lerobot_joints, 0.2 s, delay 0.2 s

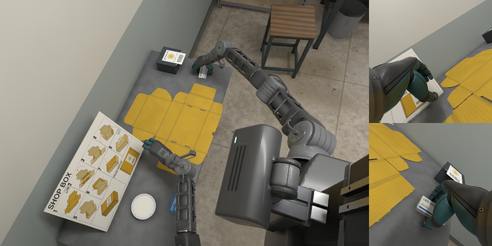R joints 29 51 0 37 75 -59 -59, 524 -704 814, 1 0 -100, 99 15 1, 59, tips 15 9 124, 21 84 125, 4 83 125, -13 82 122. L joints 43 -3 -77 70 -33 -52 83, 597 -195 880, 59 -19 -79, -75 23 -62, 39, tips 15 -20 125, 21 -74 126, 4 -75 126, -12 -75 122. Torso joints 370. Base. Camera 238 131 1973, 22 -40 -89, -94 -34 -8
{"right_j1.pos": 29.2, "right_j2.pos": 51.2, "right_j3.pos": -0.1, "right_j4.pos": 37.1, "right_j5.pos": 74.9, "right_j6.pos": -58.6, "right_j7.pos": -58.7, "right_grip.pos": 61, "right_thumb_x.pos": 15.0, "right_thumb_y.pos": 9.4, "right_thumb_z.pos": 124.2, "right_index_x.pos": 21.1, "right_index_y.pos": 83.6, "right_index_z.pos": 125.2, "right_middle_x.pos": 4.0, "right_middle_y.pos": 82.8, "right_middle_z.pos": 124.9, "right_ring_x.pos": -12.6, "right_ring_y.pos": 82.0, "right_ring_z.pos": 121.7, "left_j1.pos": 43.3, "left_j2.pos": -3.2, "left_j3.pos": -76.9, "left_j4.pos": 70.2, "left_j5.pos": -32.8, "left_j6.pos": -52.4, "left_j7.pos": 83.2, "left_grip.pos": 41, "left_thumb_x.pos": 14.8, "left_thumb_y.pos": -19.9, "left_thumb_z.pos": 124.7, "left_index_x.pos": 20.6, "left_index_y.pos": -73.9, "left_index_z.pos": 125.7, "left_middle_x.pos": 4.2, "left_middle_y.pos": -74.8, "left_middle_z.pos": 125.6, "left_ring_x.pos": -12.2, "left_ring_y.pos": -75.2, "left_ring_z.pos": 121.6, "t1.pos": 369.9, "forward.pos": 0.0, "left.pos": 0.0, "turn_left.pos": 0.0}

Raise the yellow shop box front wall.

{"right_j1.pos": 12.1, "right_j2.pos": 54.2, "right_j3.pos": 8.6, "right_j4.pos": 60.1, "right_j5.pos": 75.9, "right_j6.pos": -53.0, "right_j7.pos": -42.2, "right_grip.pos": 32, "right_thumb_x.pos": 15.5, "right_thumb_y.pos": 23.9, "right_thumb_z.pos": 122.5, "right_index_x.pos": 21.0, "right_index_y.pos": 74.7, "right_index_z.pos": 124.7, "right_middle_x.pos": 4.0, "right_middle_y.pos": 75.9, "right_middle_z.pos": 124.4, "right_ring_x.pos": -12.6, "right_ring_y.pos": 79.9, "right_ring_z.pos": 121.7, "left_j1.pos": 43.3, "left_j2.pos": -3.0, "left_j3.pos": -76.9, "left_j4.pos": 70.5, "left_j5.pos": -32.7, "left_j6.pos": -52.5, "left_j7.pos": 83.1, "left_grip.pos": 41, "left_thumb_x.pos": 14.9, "left_thumb_y.pos": -19.5, "left_thumb_z.pos": 124.8, "left_index_x.pos": 20.6, "left_index_y.pos": -74.1, "left_index_z.pos": 125.7, "left_middle_x.pos": 4.2, "left_middle_y.pos": -74.7, "left_middle_z.pos": 125.6, "left_ring_x.pos": -12.3, "left_ring_y.pos": -75.0, "left_ring_z.pos": 121.6, "t1.pos": 369.7, "forward.pos": 0.0, "left.pos": 0.0, "turn_left.pos": 0.0}
